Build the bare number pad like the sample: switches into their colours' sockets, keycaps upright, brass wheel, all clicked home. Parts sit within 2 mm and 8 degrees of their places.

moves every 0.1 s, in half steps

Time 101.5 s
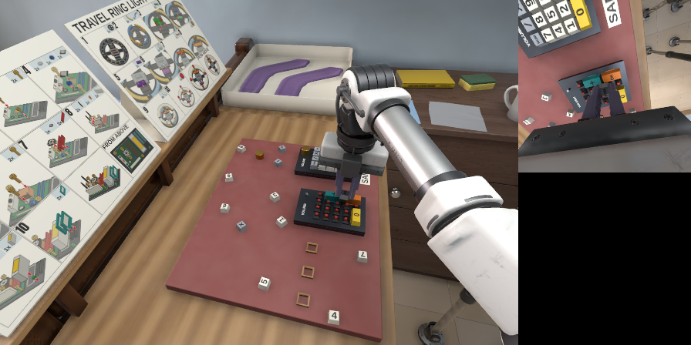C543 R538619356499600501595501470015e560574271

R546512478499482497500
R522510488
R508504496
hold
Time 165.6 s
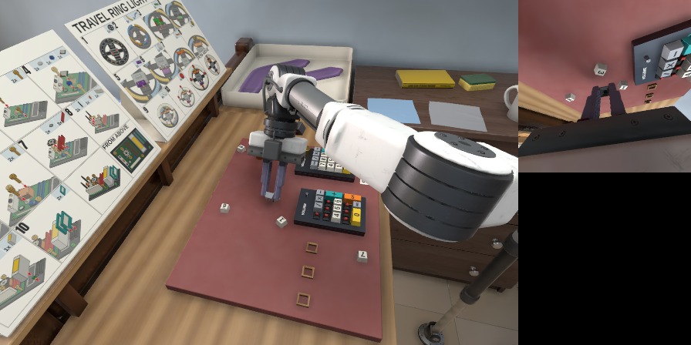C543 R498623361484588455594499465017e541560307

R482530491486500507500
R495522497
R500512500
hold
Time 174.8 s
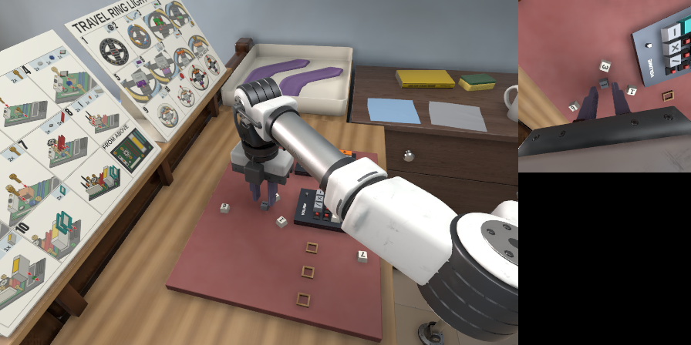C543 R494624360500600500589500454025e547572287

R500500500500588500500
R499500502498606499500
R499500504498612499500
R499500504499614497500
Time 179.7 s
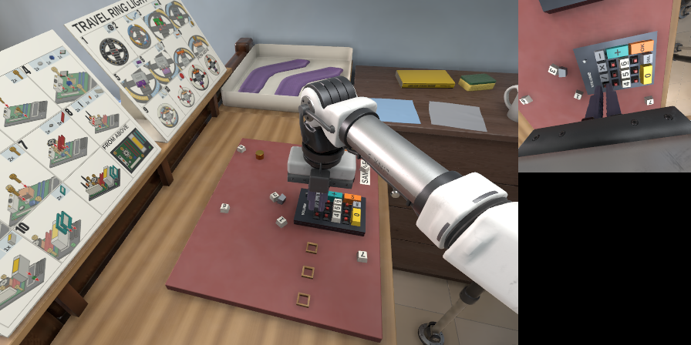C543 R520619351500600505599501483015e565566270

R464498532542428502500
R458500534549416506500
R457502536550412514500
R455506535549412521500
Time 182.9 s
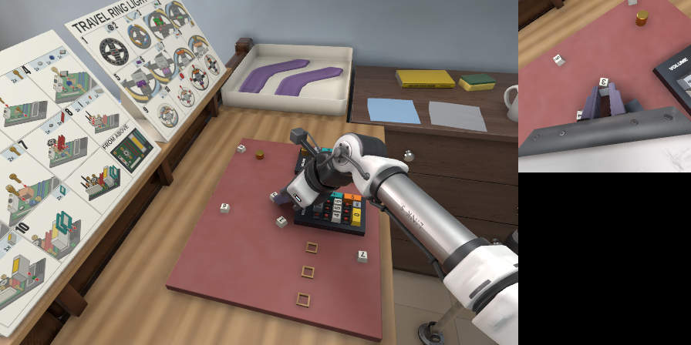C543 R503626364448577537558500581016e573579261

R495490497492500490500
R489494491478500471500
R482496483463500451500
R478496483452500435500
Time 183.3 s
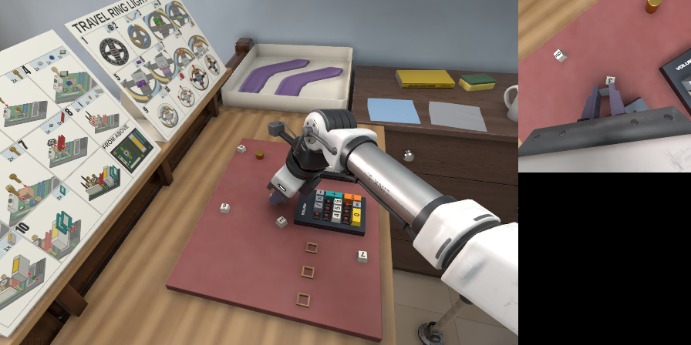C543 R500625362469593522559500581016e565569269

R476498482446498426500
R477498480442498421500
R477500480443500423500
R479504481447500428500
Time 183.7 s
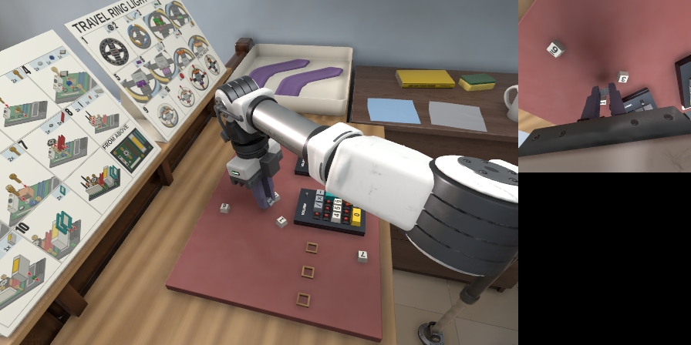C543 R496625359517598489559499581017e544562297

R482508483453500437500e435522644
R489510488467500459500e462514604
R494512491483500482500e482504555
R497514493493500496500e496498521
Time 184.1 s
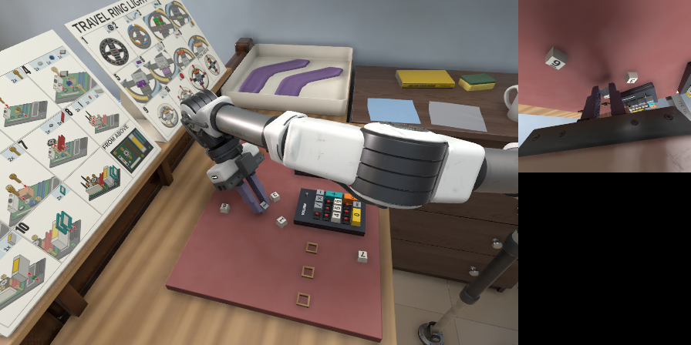C543 R494627356546582467559500581017e535565318

R499512497e499494509
Re499496504
R500502500500500500500
hold
hold
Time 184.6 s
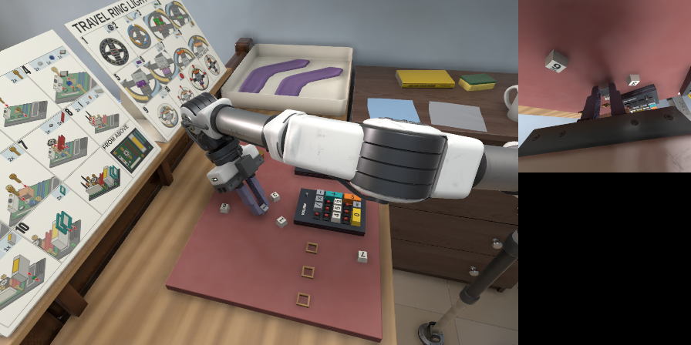C543 R493628356546582466559500581017e535564320

R500502500500500500510
R500502500500500500509
hold
hold
R500498500
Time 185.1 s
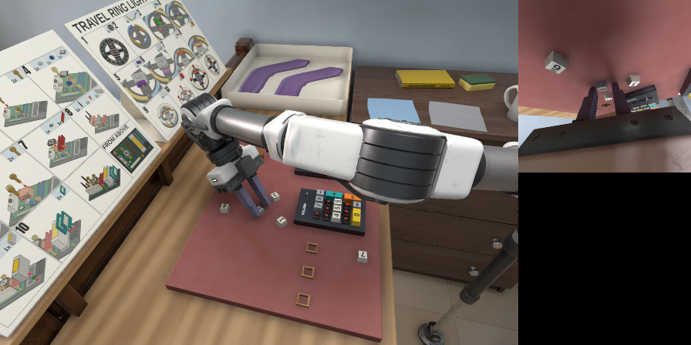C543 R493628356546582466559500581026e535564320

R500488500
R500478500502500501500
R500474500508500513500
R501480498520500528500
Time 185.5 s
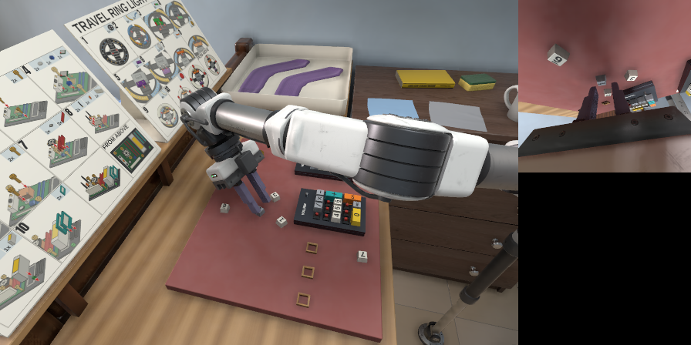C543 R493625356544584468559500581026e536562318

R499488497535500548500e552456393
R500498500545500559500e565492356
R501502503541500554500e558524366
R501506503531500540500
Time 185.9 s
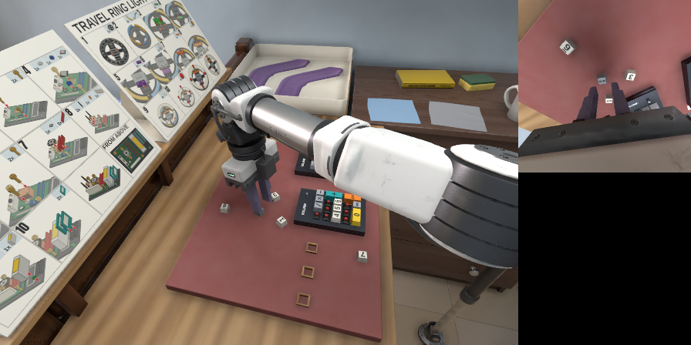C543 R493623356510599493559500581026e547559294

R499506502516500523500
hold
hold
hold
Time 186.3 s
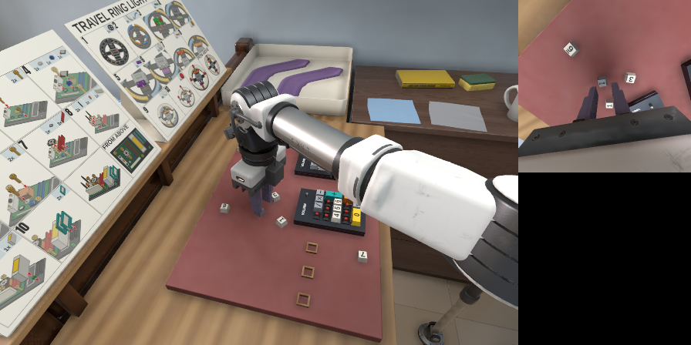C543 R493624356500600500558500581026e551560287

hold
R500500500500522500500
R499500502500550500500
R497500501501580498500
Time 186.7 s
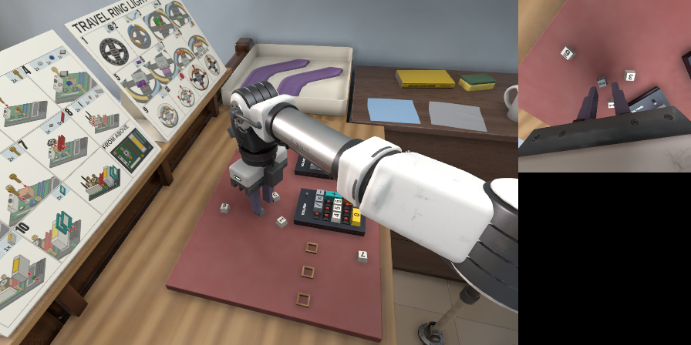C543 R493624356500600500571500571026e551561287

R494500501501600498500
R494500501498612499500
R494500501498616499500
R494498501500616500500
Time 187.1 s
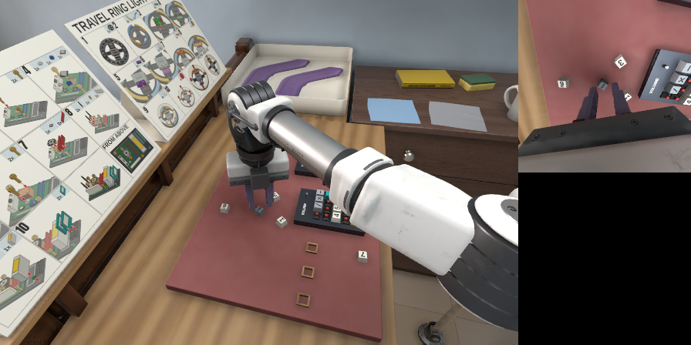C543 R492624356500600500600500503026e549566287

R496500499501610498500
R496502499500592500500
R497502501500568500500
R499502502500538500500
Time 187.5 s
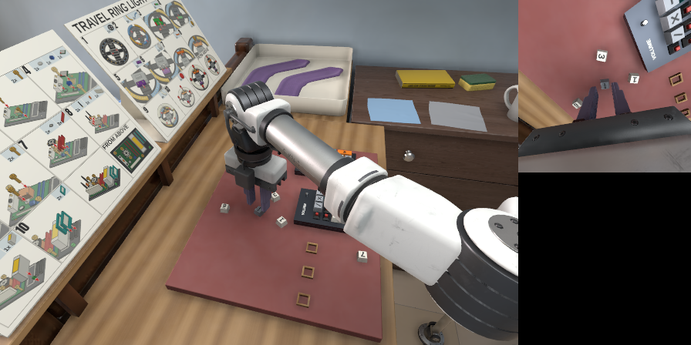C543 R491624356500600500584500446026e548570287

R500500500
R500500500
hold
R500502500
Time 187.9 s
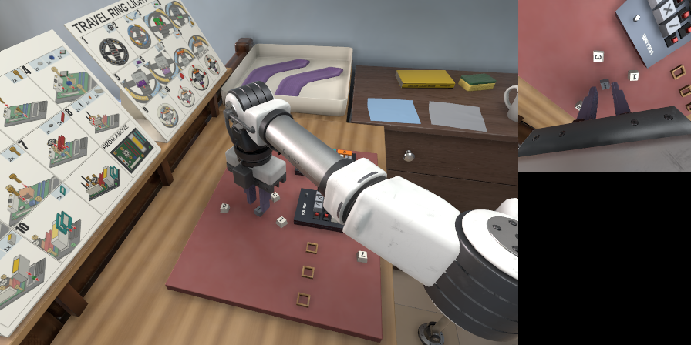C543 R491624356500600500577500437026e548571287

R500510500
R503518499
R503526499
R501526498
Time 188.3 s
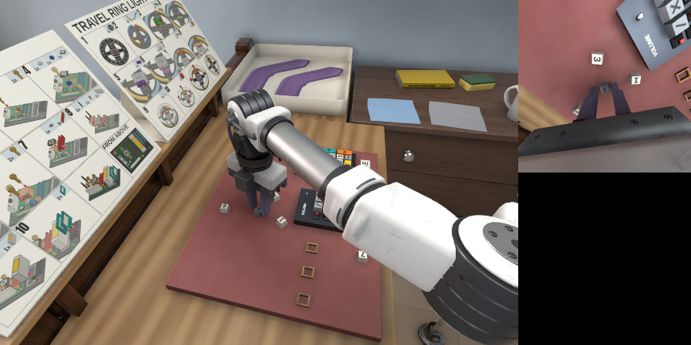C543 R492628356500600500578500437026e548572286

R500518500
R500506500
hold
hold
R500500500500500500474
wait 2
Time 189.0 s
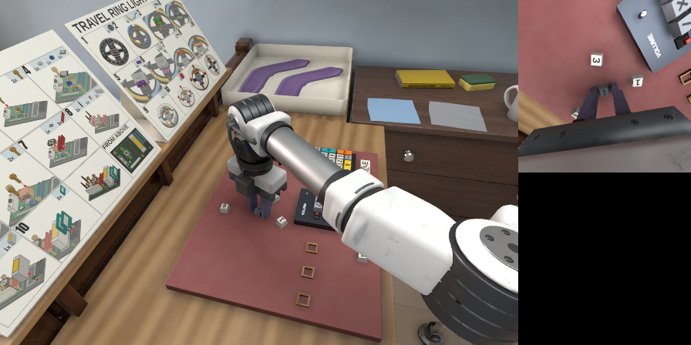C543 R492629356500600500578500437026e548573286

hold
hold
hold
R497500501
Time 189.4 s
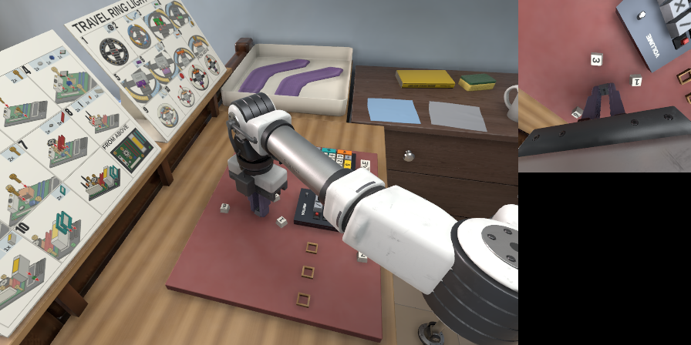C543 R492629356500600500578500437015e548573286

R497494501
R500490500
hold
R500496500
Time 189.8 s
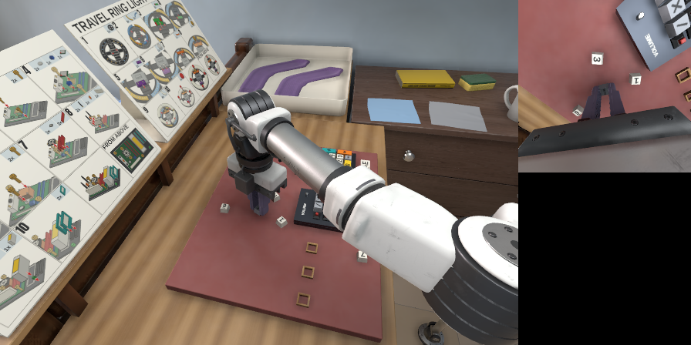C543 R492628356500600500578500437015e548572286

hold
hold
hold
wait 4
R532474492500486500500
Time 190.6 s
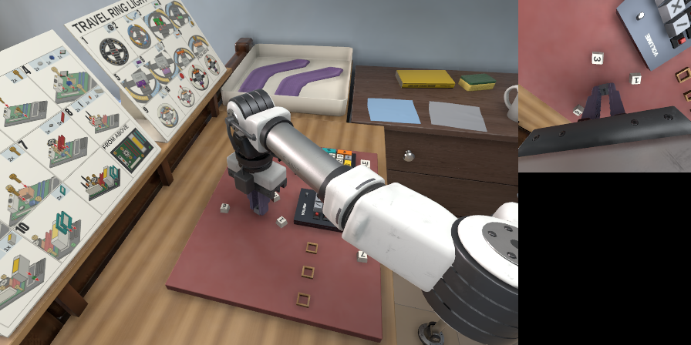C543 R492627356500600500578500437015e548572286

R563450484500470500500
R600448476500458500500
R620468472499454497500
R613494475499456497500
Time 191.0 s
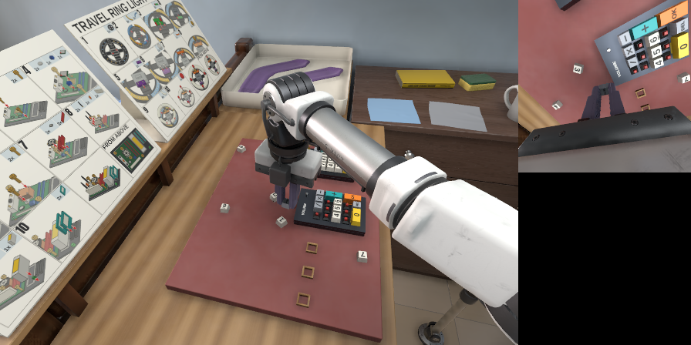C543 R509619352499600500591501459015e558565277

R588510480499464497500
R548514489501478498500
hold
R502502501
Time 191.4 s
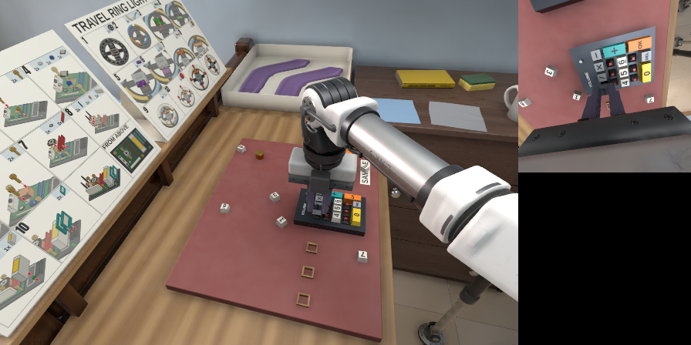C543 R521620349500600500597500475015e565563271

hold
hold
R500504500
R500508500
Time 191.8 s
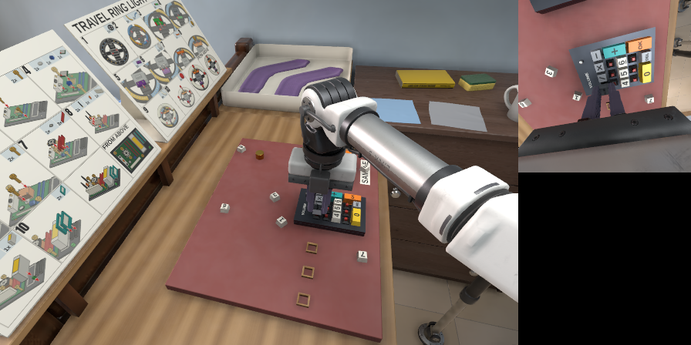C543 R521621350500600500597500475015e565564271

R500514500
R500514500
R500510500
hold
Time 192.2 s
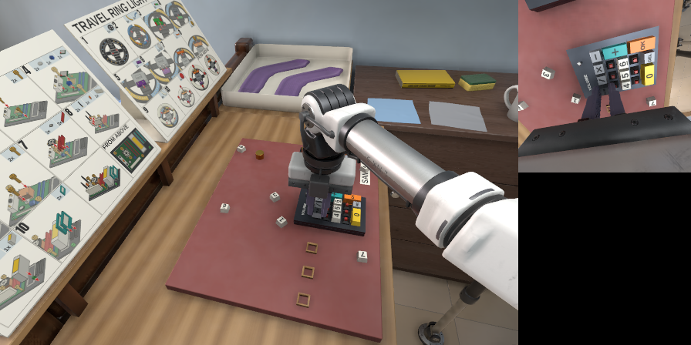C543 R521623350500600500597500475015e565565271

hold
hold
R500500500500498500510
R500500500500498500509
hold
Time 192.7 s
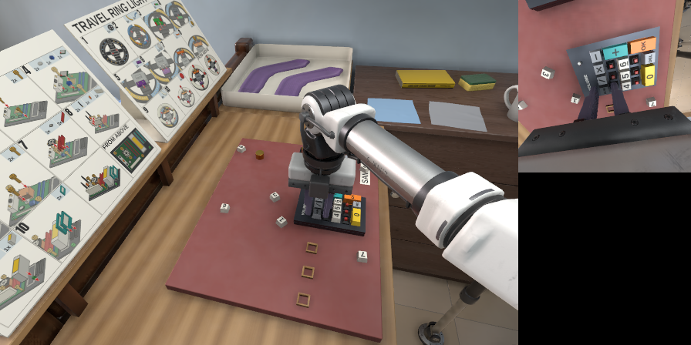C543 R521623350500600500597500476023e565565271

hold
R500496500
R499488502
R491486503
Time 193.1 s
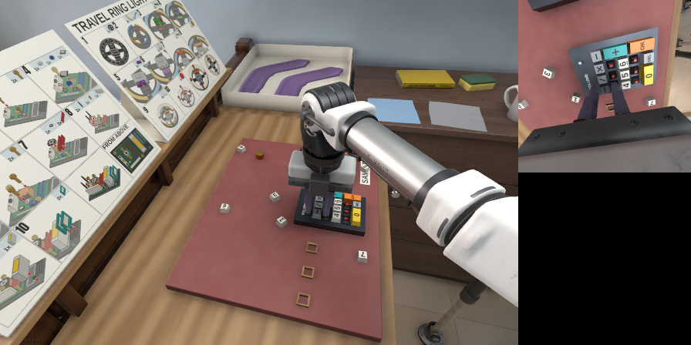C543 R521622350500600500597500476024e565564271

R478490504
R475498505
R486506503
R496516502
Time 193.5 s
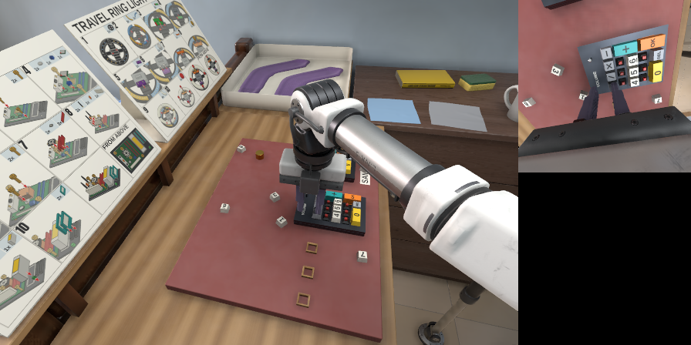C543 R517622350500600500597500476024e562564273

R500528500
R500530500
R500530500
hold
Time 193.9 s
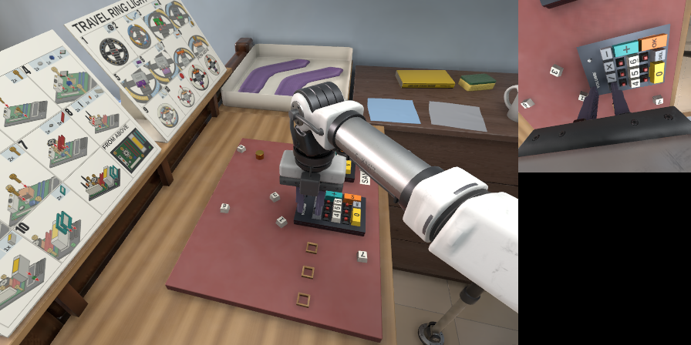C543 R517622351500600500597500476024e562565273

hold
R500506500
R502486497
R513478487
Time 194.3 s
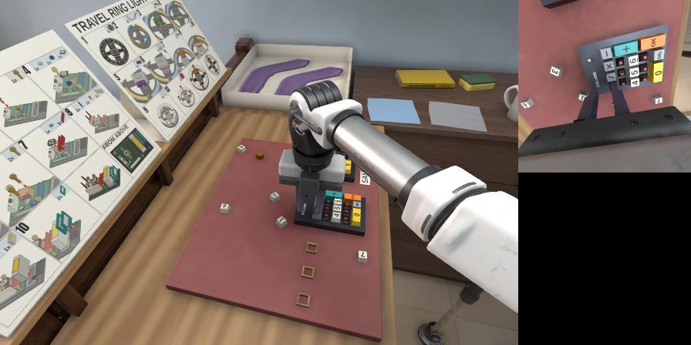C543 R517621350501600500597499476024e562564273

R529478471501498503500
R550492450499496502500
R564500432500494500500
R573508423500494500500
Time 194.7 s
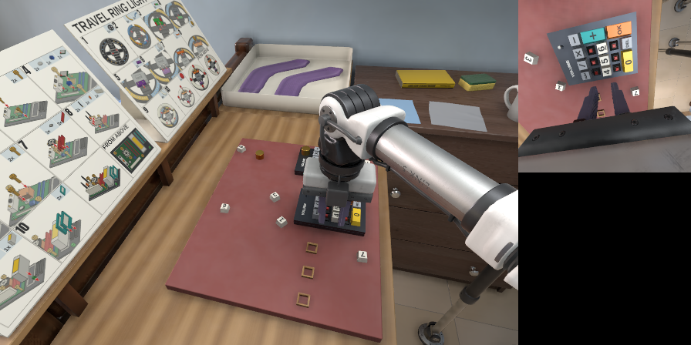C543 R526619341500600500598500478024e574564265

R573514423501494498500
R559522441
R541524460498496499500
R521516480498498499500
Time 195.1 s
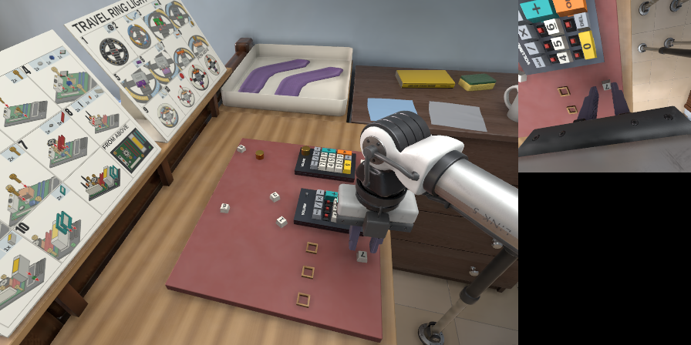C543 R538623329500600500598500482024e591567255

hold
hold
hold
R500510500500498500500
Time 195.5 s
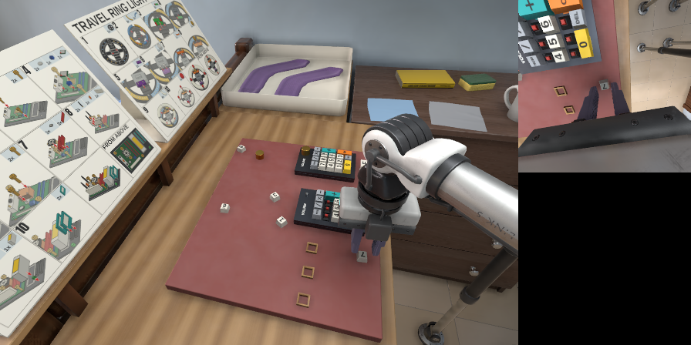C543 R539624328500600500598500482024e592568255

R499520497500496500500
R499526497
R500526500
R501518503
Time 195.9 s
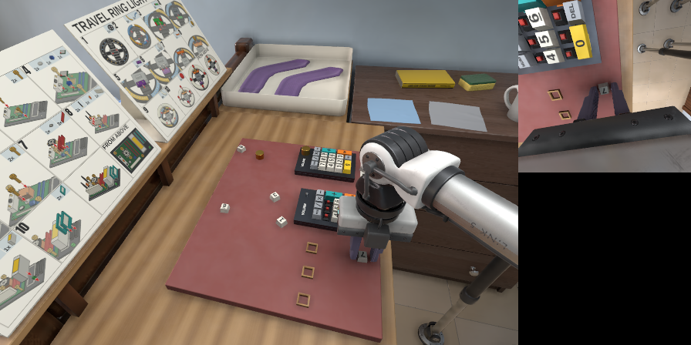C543 R539629327500600500599500484024e592570254

hold
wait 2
R498500499500500500476
hold
hold
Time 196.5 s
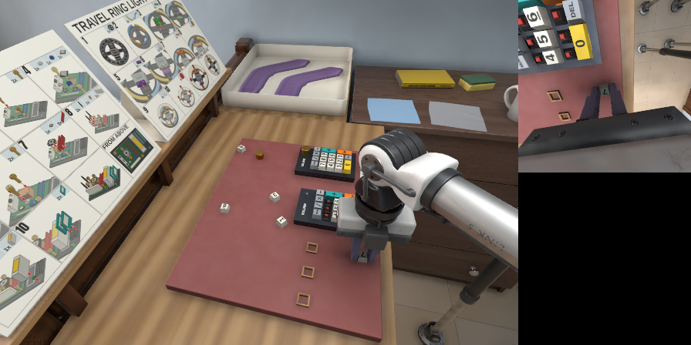C543 R539629327500600500599500484019e591570254

hold
hold
R500504500
R498494503500508500500
R494478508500524500500
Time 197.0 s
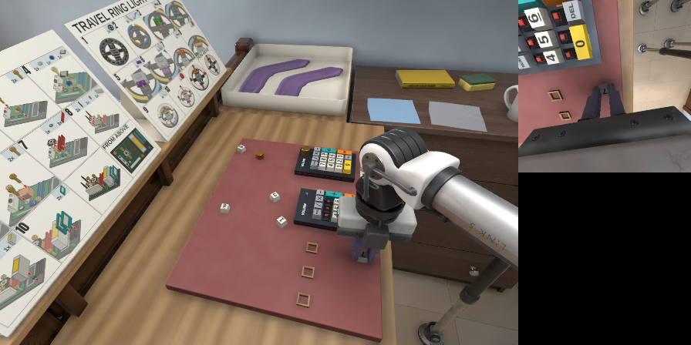C543 R539628328500600500598500482015e591570255

R488466518500548500500
R481464528500572500500
R474470538500588500500
R470476545500596500500
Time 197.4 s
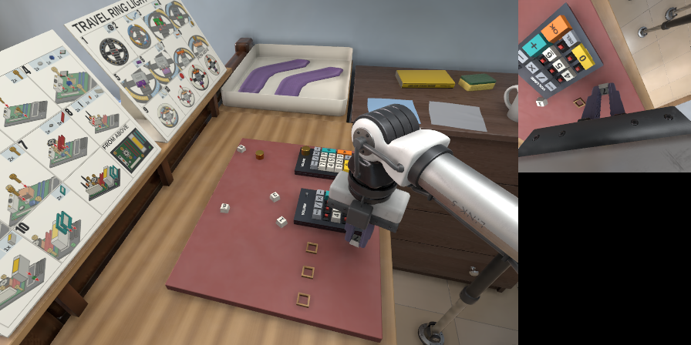C543 R535622333500600500580500440015e583571257

R469480549500598500500
R469486549500596500500
R469492547500596500500
R471498543500596500500e449506533
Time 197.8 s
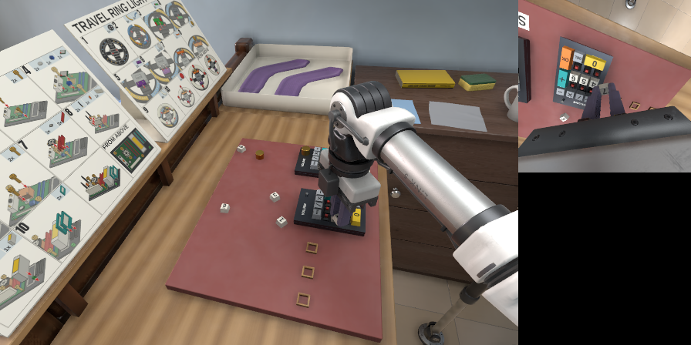C543 R530619342500600500532500405015e570574264

R478506536501584498500e468486527
R484510523500564500500
R492510512500538500500
R497506505500516500500
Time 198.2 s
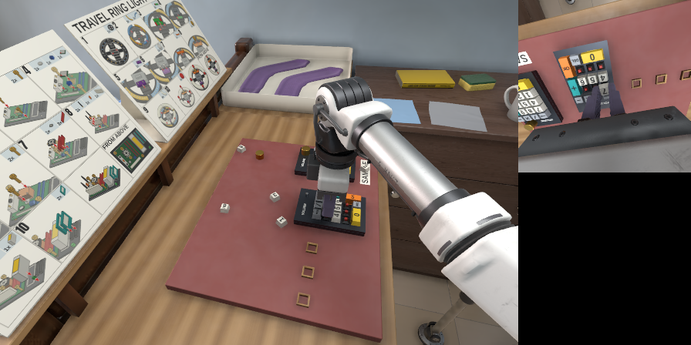C543 R526620348500600500477500403015e564574268

R499502502500504500500
R500500500
hold
R501502498
R499506497
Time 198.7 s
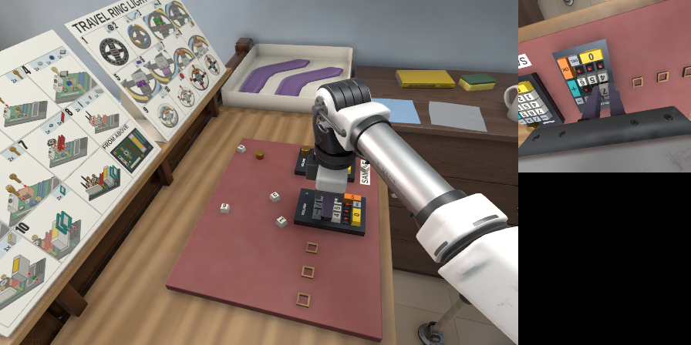C543 R526620348500600500475500403015e564574268

R498512499
R500516500
R502514501
hold
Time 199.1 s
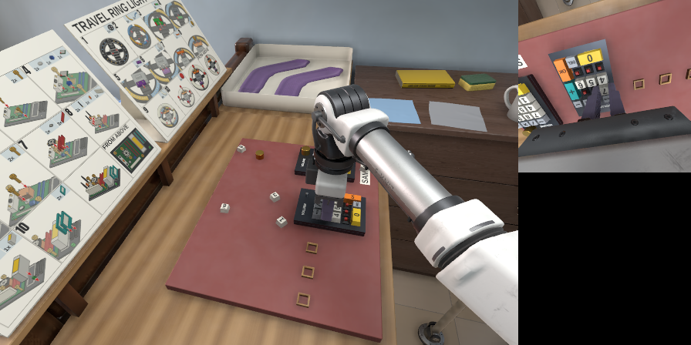C543 R526623348500600500475500403015e564575268

hold
hold
R498500499500500500510
R498500499500500500509
R500500500
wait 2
